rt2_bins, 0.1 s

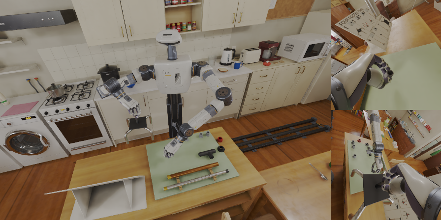R 486 -251 367, 2 3 -100, 45 89 4, 10, tips 13 37 126, 22 62 127, 3 61 127, -10 40 66, -21 39 59. L 574 -64 77, -4 -17 -99, -60 79 -11, 14, tips 15 -31 124, 24 -61 126, 6 -60 124, -10 -43 56, -22 -42 51. Base. Camera 1212 -19 927, -80 -5 -59, -1 100 -8

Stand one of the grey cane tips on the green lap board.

0 128 128 128 128 128 128 255 128 128 128 128 128 128 128 128 128 128 128 128 128 128 128 129 128 127 120 134 138 255 128 128 128 128 128 128 128 128 128 128 128 128 128 128 128 128 128 128
